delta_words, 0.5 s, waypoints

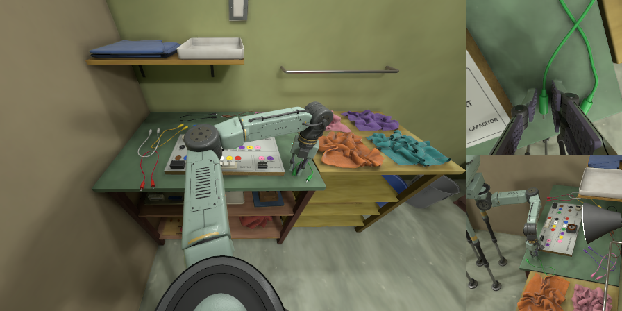R 264 491 441, 0 100 -1, 91 -1 -41, 20. Base. Camera 511, 0 69 73, 100 0 0

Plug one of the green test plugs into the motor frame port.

R right 0 tipaway 0 close 9
